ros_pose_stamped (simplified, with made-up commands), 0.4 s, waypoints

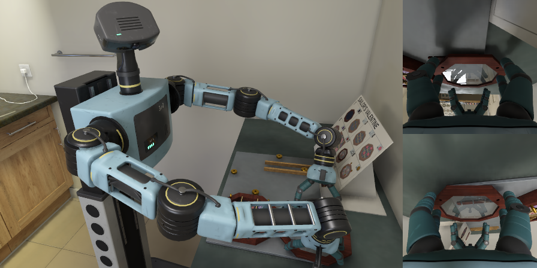R 609 -77 45, -3 47 -88, -100 1 4, 112, tips 18 -66 131, 19 66 131, -19 66 131, -19 -66 131. L 612 86 49, -4 -44 -90, 100 -1 -4, 106, tips 19 61 131, 19 -61 131, -19 -61 131, -19 61 131. Base. Camera 544 -682 662, -33 83 -44, 94 35 -4
right_pose: {position: {x: 0.6094, y: -0.0766, z: 0.0445}, orientation: {x: -0.681, y: 0.691, z: 0.185, w: 0.159}}
right_gripper: {position: 0.1117}
right_thumb: {thumb_x: 0.0185, thumb_y: -0.0665, thumb_z: 0.1309}
right_index: {index_x: 0.0186, index_y: 0.0661, index_z: 0.1315}
right_middle: {middle_x: -0.0186, middle_y: 0.0662, middle_z: 0.1311}
right_ring: {ring_x: -0.0186, ring_y: -0.0659, ring_z: 0.1309}
left_pose: {position: {x: 0.6116, y: 0.0856, z: 0.0485}, orientation: {x: 0.689, y: 0.689, z: -0.172, w: 0.146}}
left_gripper: {position: 0.1057}
left_thumb: {thumb_x: 0.0188, thumb_y: 0.0608, thumb_z: 0.1312}
left_index: {index_x: 0.0186, index_y: -0.0611, index_z: 0.1313}
left_middle: {middle_x: -0.0186, middle_y: -0.0609, middle_z: 0.1312}
left_ring: {ring_x: -0.0186, ring_y: 0.0610, ring_z: 0.1312}
base: {forward: 0.0000, left: 0.0000, turn_left: 0.000}

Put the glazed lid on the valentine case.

right_pose: {position: {x: 0.6099, y: -0.0722, z: 0.0285}, orientation: {x: -0.681, y: 0.691, z: 0.184, w: 0.160}}
right_thumb: {thumb_x: 0.0185, thumb_y: -0.0662, thumb_z: 0.1304}
right_index: {index_x: 0.0186, index_y: 0.0660, index_z: 0.1315}
right_middle: {middle_x: -0.0186, middle_y: 0.0661, middle_z: 0.1306}
right_ring: {ring_x: -0.0186, ring_y: -0.0661, ring_z: 0.1308}
left_pose: {position: {x: 0.6112, y: 0.0812, z: 0.0325}, orientation: {x: 0.689, y: 0.690, z: -0.169, w: 0.144}}
left_gripper: {position: 0.1061}
left_thumb: {thumb_x: 0.0188, thumb_y: 0.0610, thumb_z: 0.1312}
left_index: {index_x: 0.0186, index_y: -0.0614, index_z: 0.1312}
left_middle: {middle_x: -0.0186, middle_y: -0.0612, middle_z: 0.1311}
left_ring: {ring_x: -0.0186, ring_y: 0.0613, ring_z: 0.1311}
base: {forward: -0.0001, left: -0.0002, turn_left: 0.000}
